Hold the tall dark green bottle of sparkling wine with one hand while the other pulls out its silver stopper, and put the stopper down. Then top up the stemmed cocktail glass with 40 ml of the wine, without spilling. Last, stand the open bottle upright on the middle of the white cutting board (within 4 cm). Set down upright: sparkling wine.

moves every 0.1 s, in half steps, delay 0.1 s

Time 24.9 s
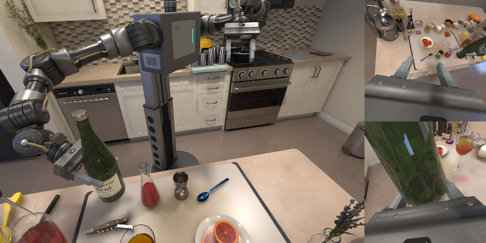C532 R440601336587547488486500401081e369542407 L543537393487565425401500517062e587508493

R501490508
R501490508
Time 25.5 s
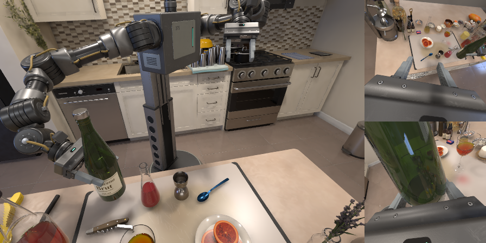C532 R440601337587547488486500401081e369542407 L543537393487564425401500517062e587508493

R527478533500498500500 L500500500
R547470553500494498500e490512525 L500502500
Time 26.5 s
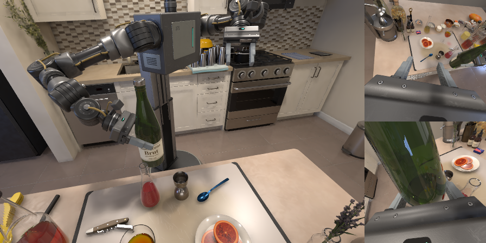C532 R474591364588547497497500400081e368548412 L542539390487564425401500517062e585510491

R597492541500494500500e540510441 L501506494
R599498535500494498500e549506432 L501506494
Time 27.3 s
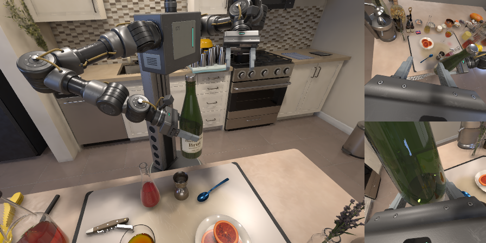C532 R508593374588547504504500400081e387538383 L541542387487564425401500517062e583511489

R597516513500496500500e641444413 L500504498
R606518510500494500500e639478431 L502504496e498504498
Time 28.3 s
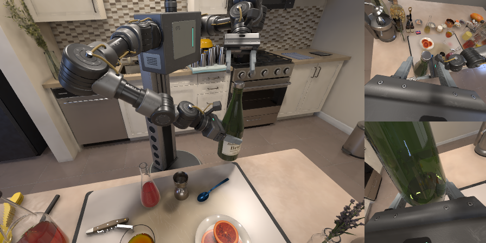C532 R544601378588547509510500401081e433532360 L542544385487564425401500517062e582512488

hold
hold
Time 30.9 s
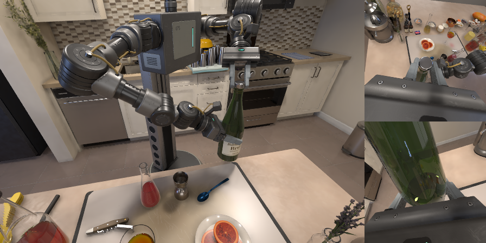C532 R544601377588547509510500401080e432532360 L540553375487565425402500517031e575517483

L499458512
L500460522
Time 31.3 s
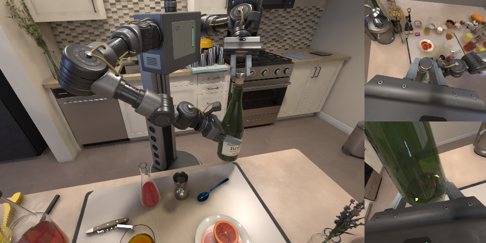C532 R544601377588547509510500401080e432532360 L540545378487565425401500517031e576512484

L510496559
L506498543
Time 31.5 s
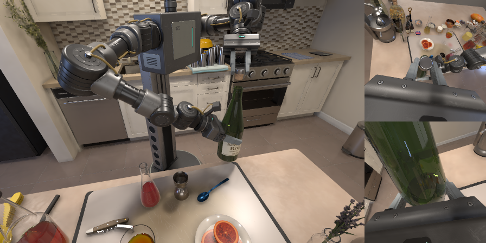C532 R544601377588547509510500401080e432532360 L541544384487564425401500517031e581512487

L500500522
L497500508
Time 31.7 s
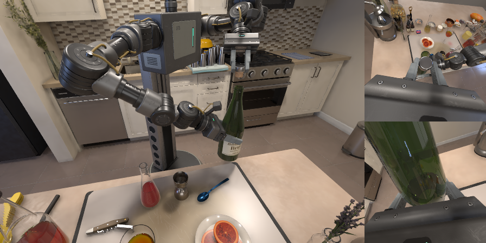C532 R545601377588547509510500401080e432532360 L542544388487564425401500517031e584513490

hold
hold
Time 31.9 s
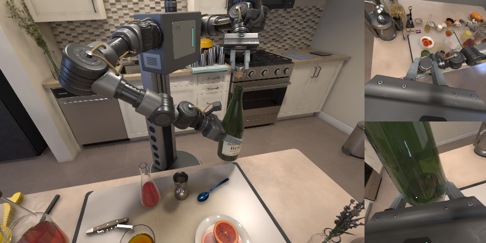C532 R544601377588547509510500401080e432532360 L542544388487565425401500517031e584513490

R495488493506504499500 L508512503500498500500
R490482483513510495500 L516528502498496500500
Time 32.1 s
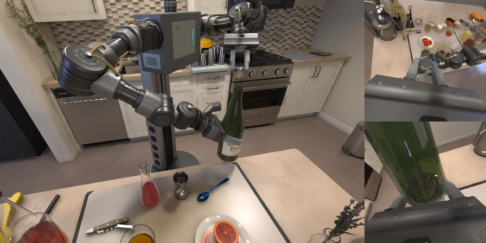C532 R544601377588547509510500401080e432532360 L542544388487565425401500517031e584513490

R481474466519516492500 L528546497498494500500
R476470456523520490500 L535560493500492500500
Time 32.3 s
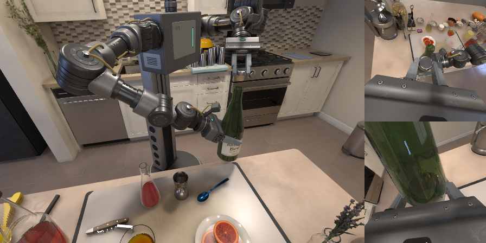C532 R543599375589544508506506400080e431532361 L544548388488564424401500515031e585515490

R475470449527522490500 L541570492500490500500
R474470451527524490500 L543576492500490500500
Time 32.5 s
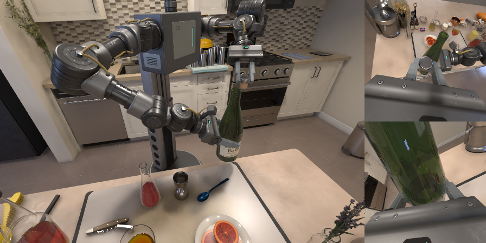C532 R540596369591541505498516401081e426532361 L548555387491565424401500512031e586519491

R474470451527524490500 L547576494500490500500
R476470452527524489500 L547574496498490500500
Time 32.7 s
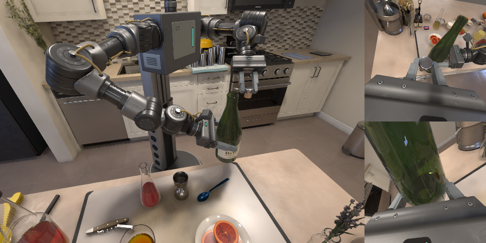C532 R538594364593538501490526404081e423531363 L553564385493565424400500509031e587525492

R476474452527524489500 L545574496498490500500
R474476451527524490500 L543576496500490500500
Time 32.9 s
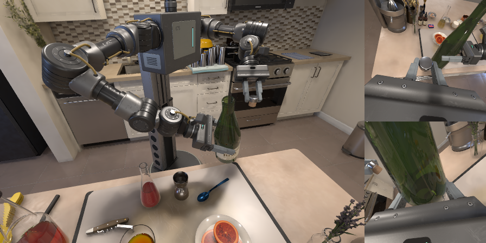C532 R535592358594534497484537408081e419531364 L558572384496564424400500505031e588530493

R473478449527524490500 L545576494500490500500
R473480449527524490500 L545574494498492500500
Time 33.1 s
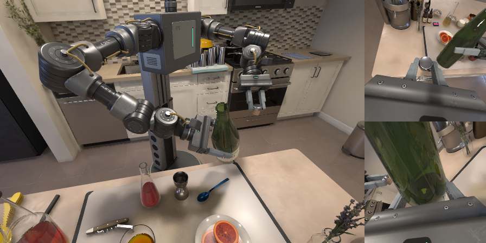C532 R533590352595531492477547415080e417531364 L563580383499565424400500502031e588535494

R475482449527524489500 L545576496498492500500
R474482451527524489500 L545574496500490500500
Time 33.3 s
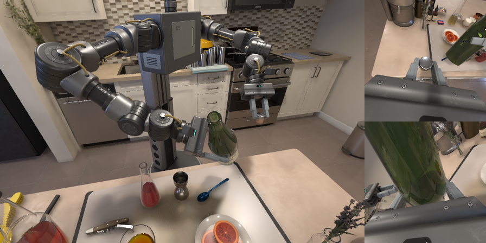C532 R530589347595529487472556422080e414531365 L568589382501565424400500499031e588540495

R474484451527522490500 L543574496500490500500
R473486449527524490500 L539574496498492498500
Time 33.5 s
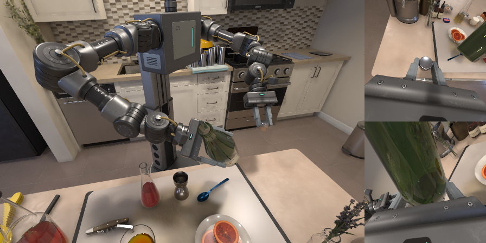C532 R527588341594527481468565431080e413531366 L573597381503565424400499495031e587544495

R473488449527524489500 L533576495498492498500
R470492451527524489500 L527576494500492500500
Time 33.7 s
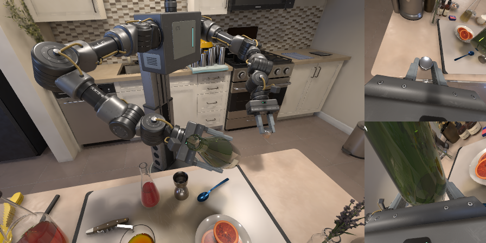C532 R525587335593526476465573441080e411531367 L577605381506564424400500492031e586549495

R472494451527522490500 L521574494500492500500
R473494449527524490500 L519572494498492500500
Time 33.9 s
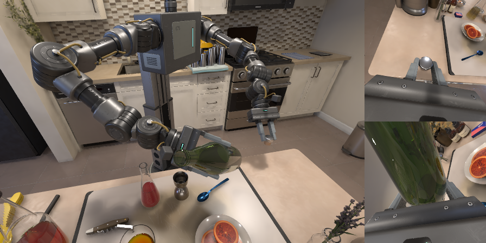C532 R522587330592525471463580452080e410531367 L580613380508565424401500489031e583553494

R474494455525522490500 L511566495498494500500
R477496462523520492500 L506556497500494500500
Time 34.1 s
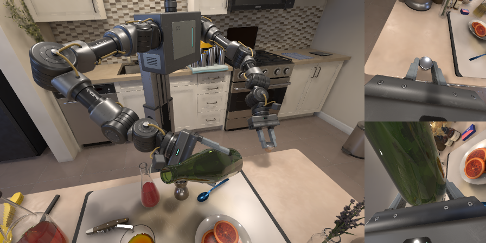C532 R519587324590525465462585464080e410531367 L581621379510564424401500487031e579557493

R483494472517514494500 L502542498
R488492483511510495500 L500528500
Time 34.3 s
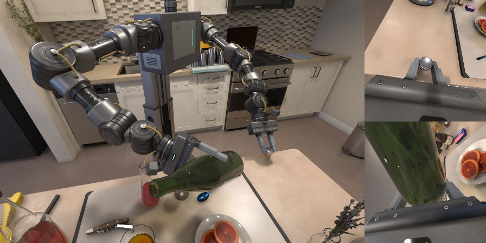C532 R517587320588526461462589473080e409531367 L582627378511565425401500485031e574560491

R492492495506504497500 L500512502498498500500
R498492502 L500502504
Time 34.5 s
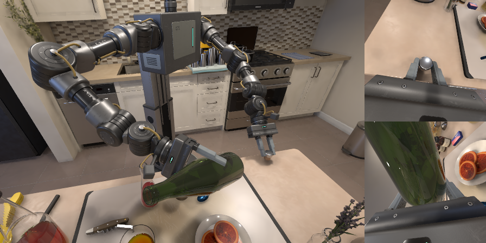C532 R516588318588526459462590477080e409531368 L582630377512565425401500485031e571562489

R500492504500500498500
hold
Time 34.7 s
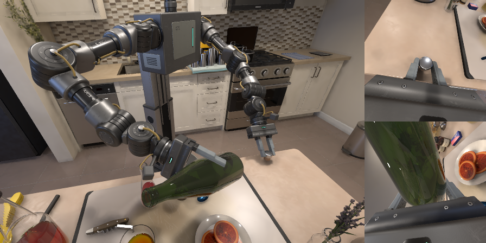C532 R516588318588527460462590478080e409531368 L582630377512564424401500484031e571563490

R499492506
L500502502
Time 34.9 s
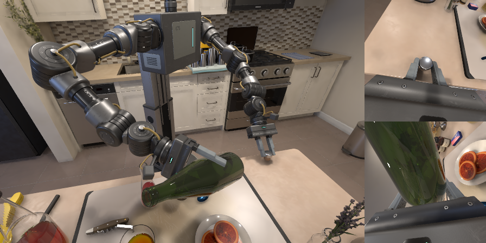C532 R516588318588527460462590478080e409531368 L582630378512564424401500484031e571563490

L500506502
L500510504
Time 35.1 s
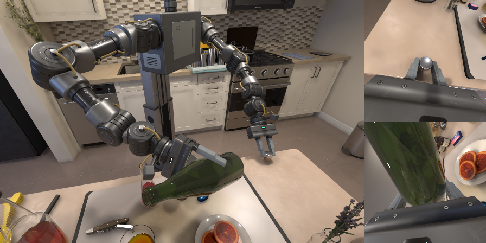C532 R516588318588527460462590478080e409531368 L582631377512564424401500484031e570563489

L500510504
L500510504
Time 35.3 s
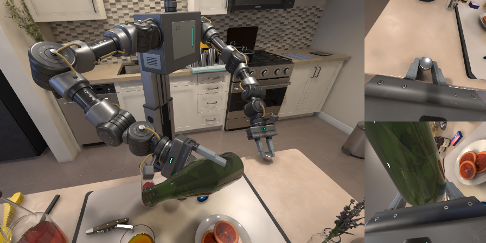C532 R516588318588527460462590478080e409531368 L582632377512564424401500484031e569563489

L500498504
hold
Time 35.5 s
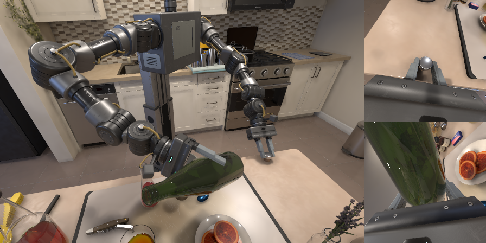C532 R515587318588526460463590478080e409531368 L582632377512563424401500484031e569564489

hold
hold
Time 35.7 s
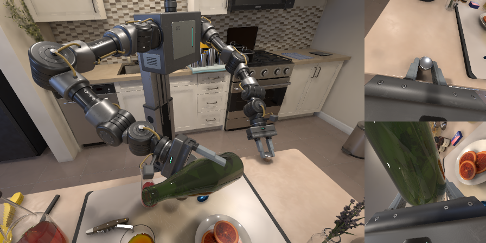C532 R516588318588527460462590478080e409531368 L582632377512564424401500484031e569563489

hold
hold
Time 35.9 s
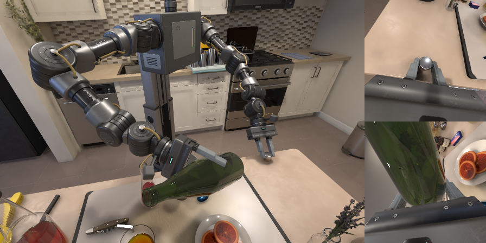C532 R516588318588527460462590478080e409531368 L582632377512564424401500484031e569563489

R500494504502502498500 L500498504500500500531
R500496502504504496500
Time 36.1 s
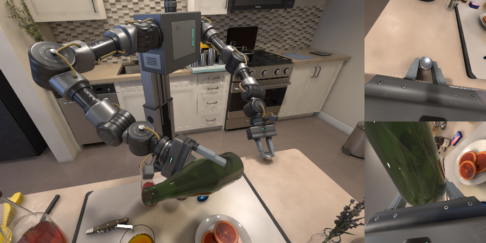C532 R516587318588527460462590478080e409531368 L582632377512564424401500484031e569563489

R502496498509506495500
R502498496511508495500 L500494504
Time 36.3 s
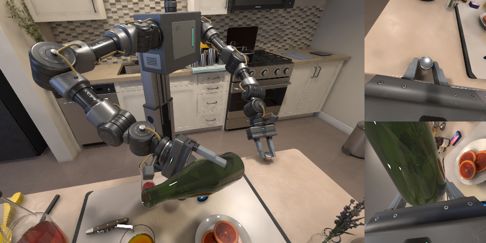C532 R516588318587526459463591480080e409531367 L582632378512564424401500484044e569563489

R505498494513510495500 L497480512
R505500494517514494500 L496460524
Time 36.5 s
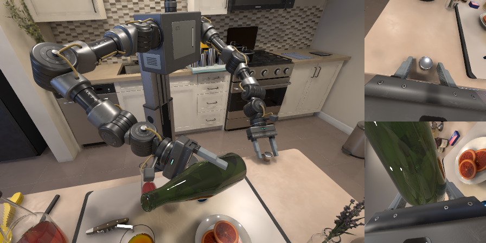C532 R516589317586527457464592486080e410531367 L582631378512564424401500484062e570563489

R505498490517516494500 L496438540
R505500490517514494500 L493420550
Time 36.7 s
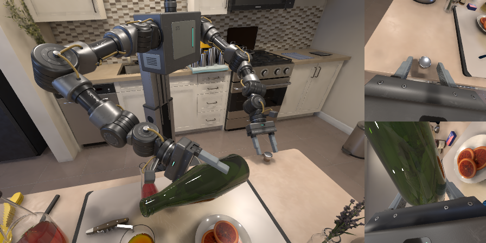C532 R517589315584528454465594494080e411532367 L581627380512564424401500484062e575562492

R505500490519514494500 L493410558
R503502488519514492500 L490410559
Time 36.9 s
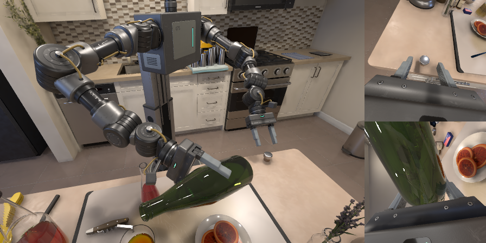C532 R518590313582529451467594501080e413532366 L581618386513564424401500484062e583559498

R501500486517514492500 L491418555
R501504486517514494500 L492430547
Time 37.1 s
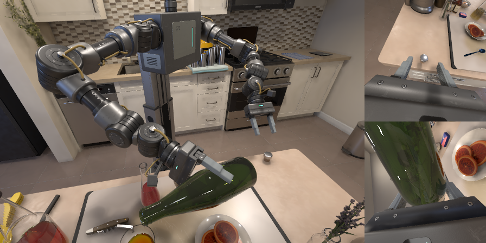C532 R518591312580531449470595510080e414532366 L580609392513564424401500484062e591556504

R503502488515514495500 L493448535
R503500488513512495500 L496462526
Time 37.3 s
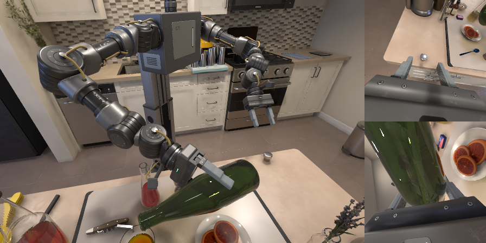C532 R518592310578532447472595517080e415533365 L579602396513564424401500484062e595552507

R503498490513510495500 L498482516
R503498492511508495500
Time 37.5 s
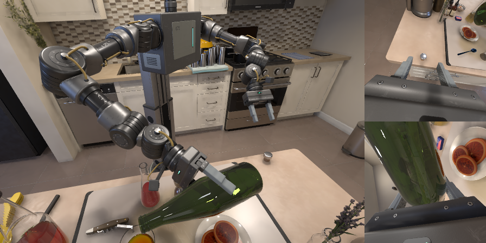C532 R519593308576534445474594522080e417533365 L579599398512564424401500484062e597551509

R501498494509508495500
R500498496506506497500 L498498502
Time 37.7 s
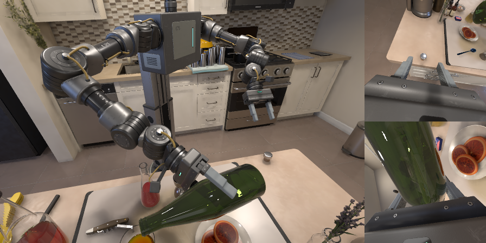C532 R519594307575535444477593527080e418533364 L579599398512564424401500484062e597550510

R500496498504504496500
R500494500502502498500
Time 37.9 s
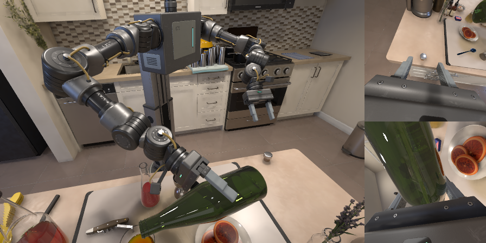C532 R520595306574536443478593530080e418534364 L579599398512564424401500484062e597550509

R498494502502502498500
hold
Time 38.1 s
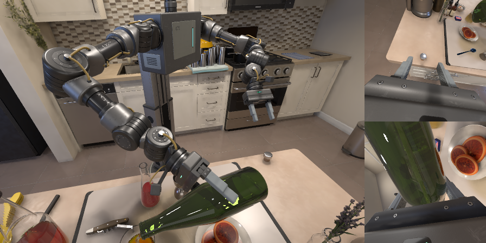C532 R520595306574536443479593531080e419534364 L579599398512564424401500484062e597550509

R500492504
hold
